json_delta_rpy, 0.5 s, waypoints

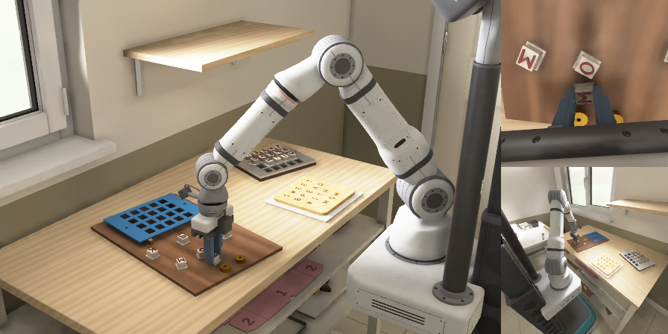R 448 341 30, 1 0 -100, 4 -100 0, 22. Base. Camera -370 1370 834, 52 -76 -40, -82 -57 0

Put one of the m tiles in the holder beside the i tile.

{"arm": {"position": {"x": 2.8, "y": -4.1, "z": 25.0}, "rotation": {"roll": -0.3, "pitch": 0.4, "yaw": 0.2}, "grip": 0.00}}
